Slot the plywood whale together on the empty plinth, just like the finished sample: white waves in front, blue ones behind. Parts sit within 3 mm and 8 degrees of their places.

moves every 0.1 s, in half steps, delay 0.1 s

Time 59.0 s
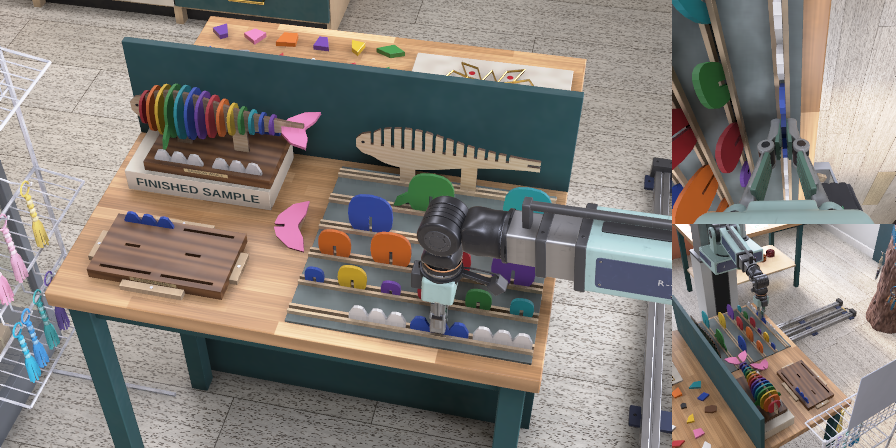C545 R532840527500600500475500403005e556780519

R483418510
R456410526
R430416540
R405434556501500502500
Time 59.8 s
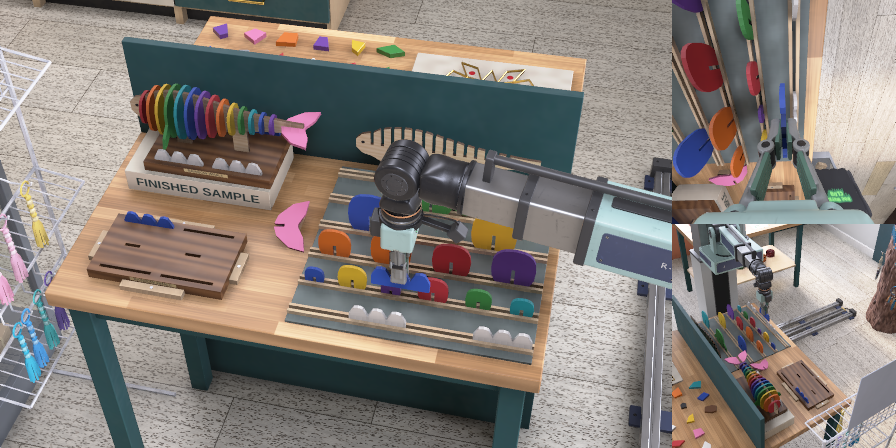C545 R514819539499600500475500403005e538763529

R379500570501500502500
R381506571
R381510571
R381512571501500502500
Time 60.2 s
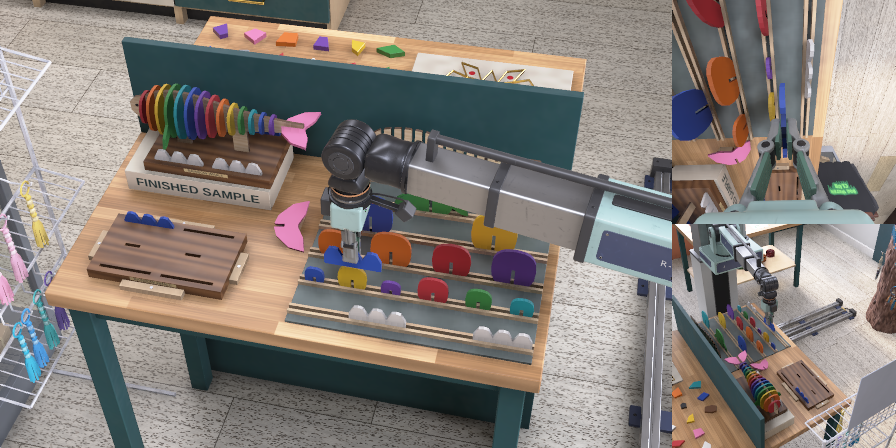C545 R497818549499600501475500403005e518763540

R381512571
R381514569
R381514569499500504500
R381514571
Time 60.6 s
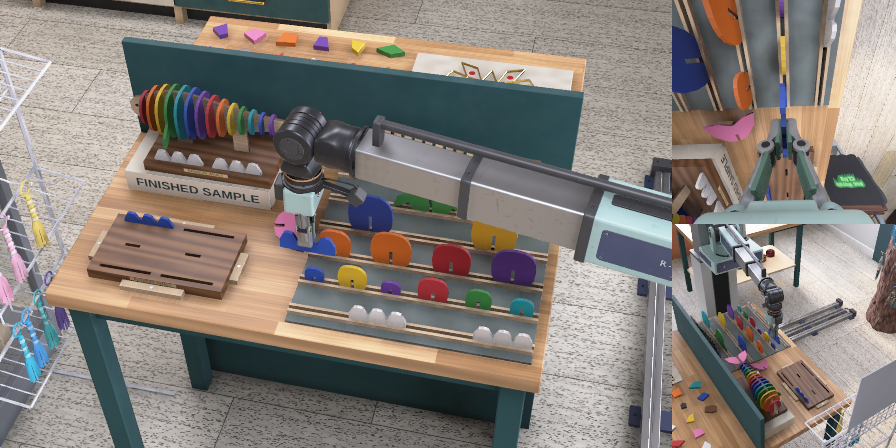C545 R475820562498600501475500403005e499764551

R381514571
R383514571501500502500
R381514571
R381516571
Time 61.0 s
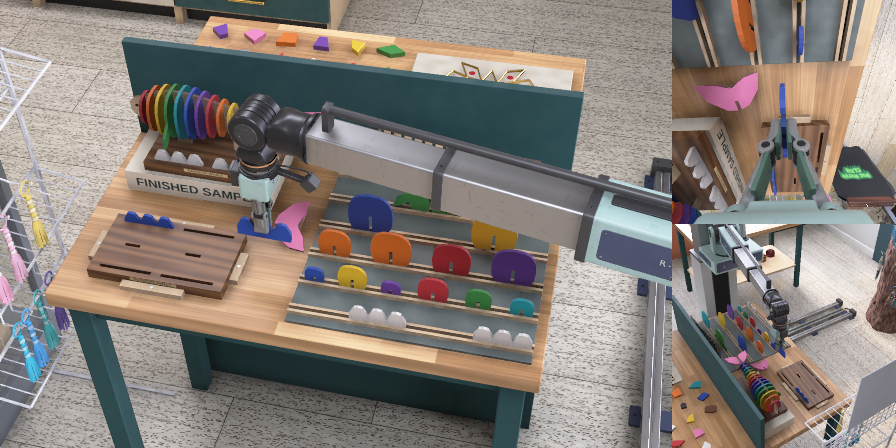C545 R455823573496600500475499403005e480766563

R384518567501500502500
R398530561
R417538549
R447544532501500502500
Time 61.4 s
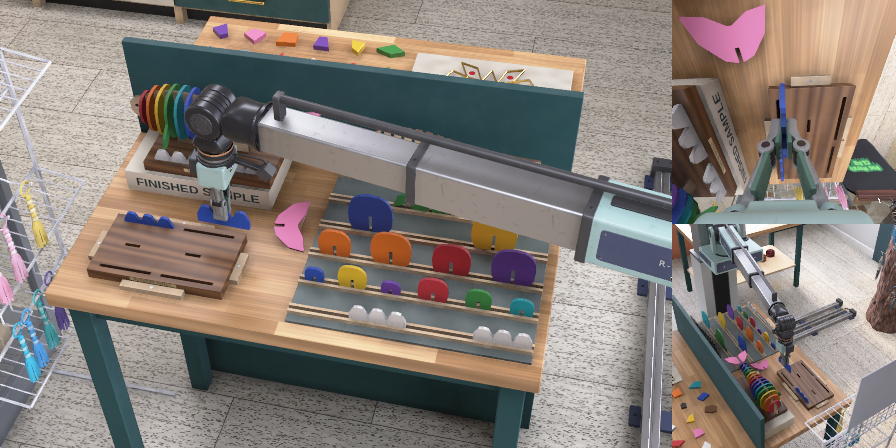C545 R436826585496600501475500403005e461769573

R471540515
R490530506
R498518501
R500510500
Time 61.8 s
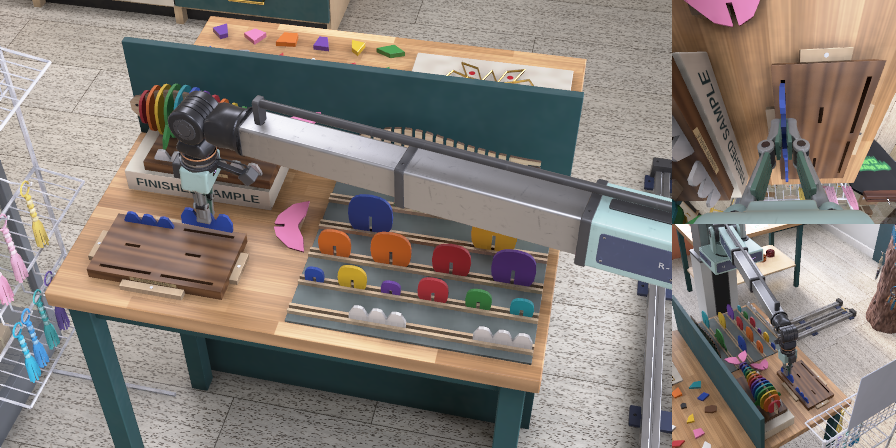C545 R429832589495600502475500403005e455775577

hold
hold
hold
R500502500
R500506500
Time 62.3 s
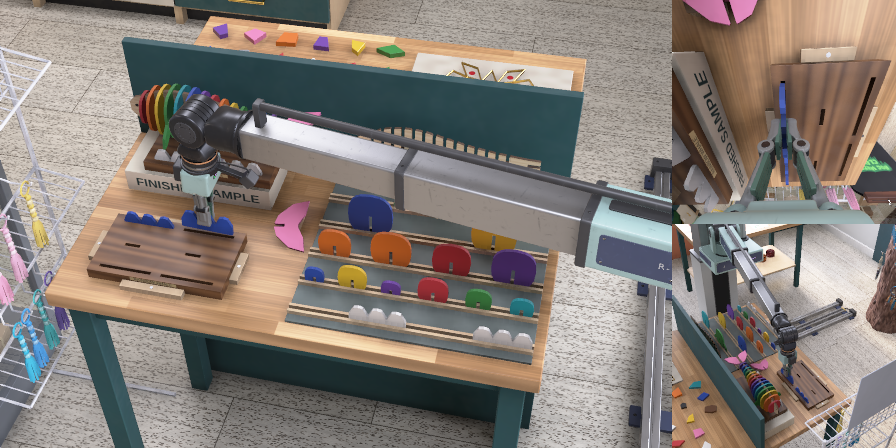C545 R429834589495600502475500403005e455776577

R500510500
R500514500
R500512500
R502510500
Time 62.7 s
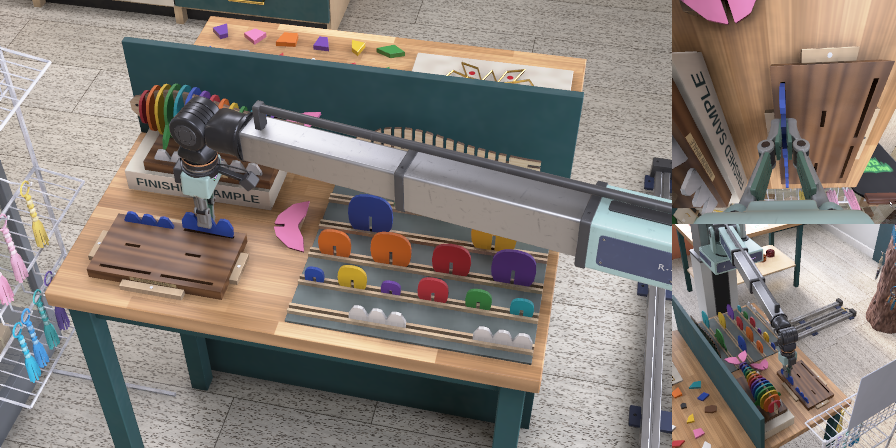C545 R429835589495600502475500403005e455777577

R502508499
R502508500
R500510500
R500512500499500498500
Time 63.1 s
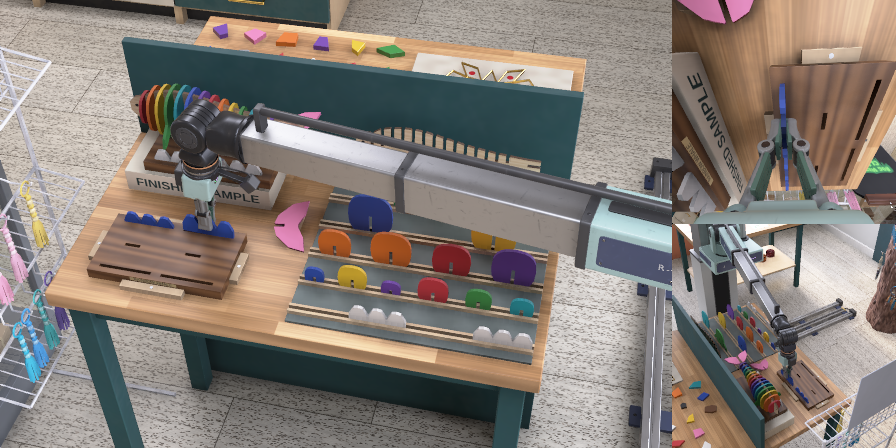C545 R429837589494600502475500403005e455779577

R500514500499500496500
R500516502498500493500
R498516501498500491500
R498516501498500491500
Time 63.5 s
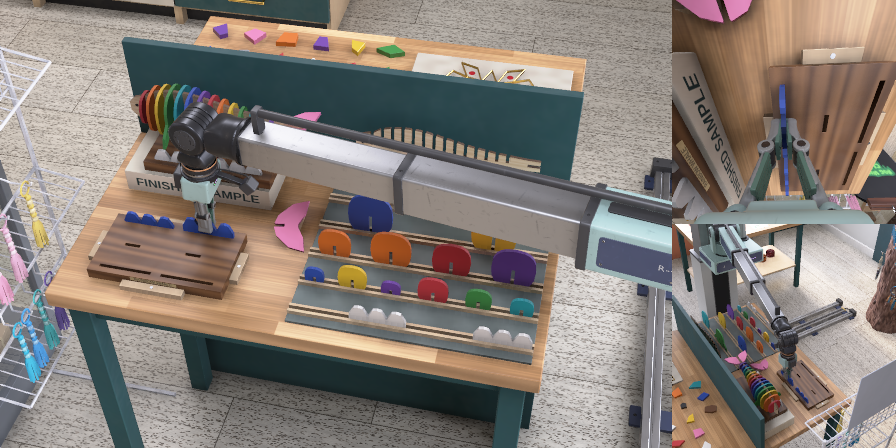C545 R429838589497600501475500403005e454780578

R498514500
R500512500499500496500
hold
R500506500
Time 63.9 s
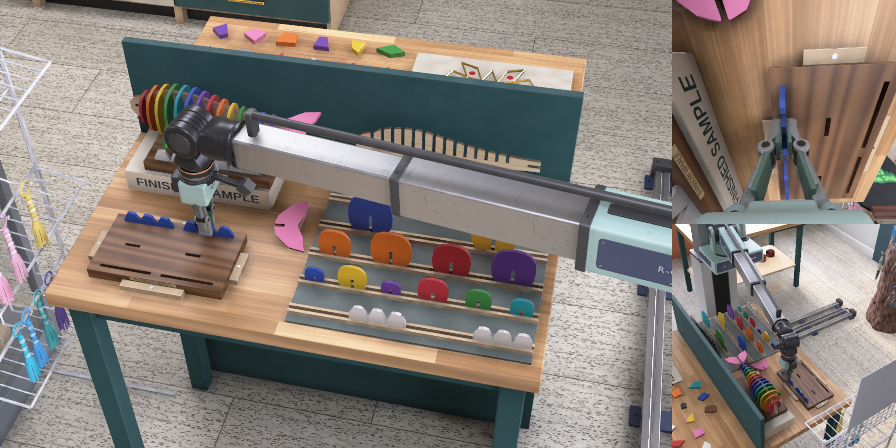C545 R429840589500600500475500403005e451782578

hold
hold
R500500500500500500500
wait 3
R500500500500500500520
hold
hold
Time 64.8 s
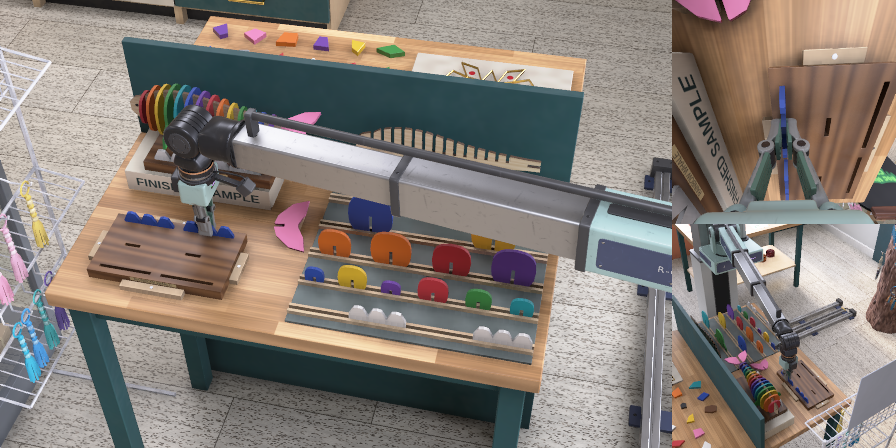C545 R429840589500600500475500403008e451782578

hold
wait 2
R500488500
R502472499
R514448493501500502500
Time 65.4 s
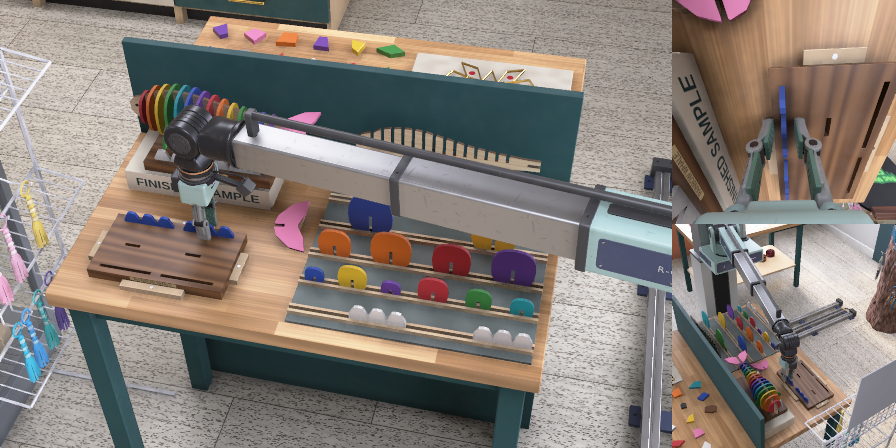C545 R429840589500600500475500403026e451782578

R532432481502500507500
R563438464501500511500
R592452447501500511500
R613470436503500513500
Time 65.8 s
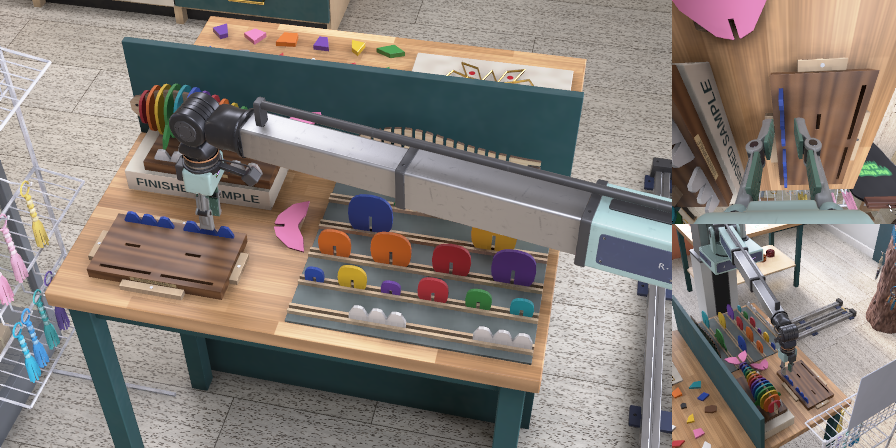C545 R433831587497600501475500403026e457773575

R621480430503500511500
R623486428503500513500
R623488430503498511500
R623488430503498511500
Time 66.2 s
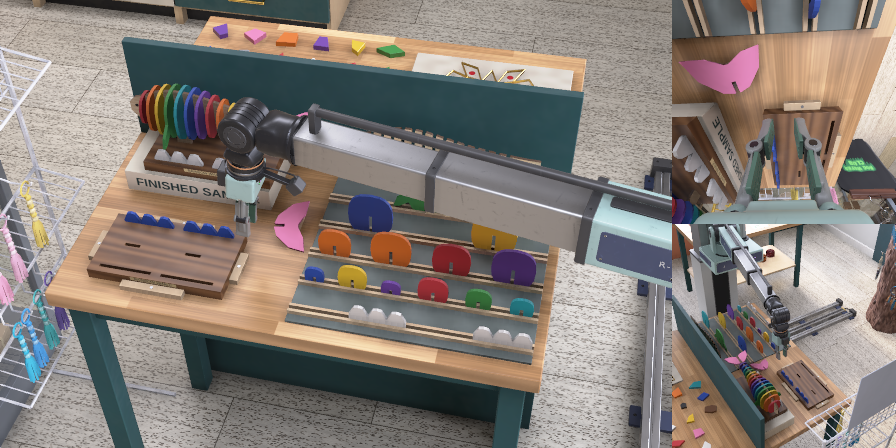C545 R452826576490599503475500403026e480770564

R623488430503500511500
R622488428501500511500
R623488430501500513500
R623488430501500513500
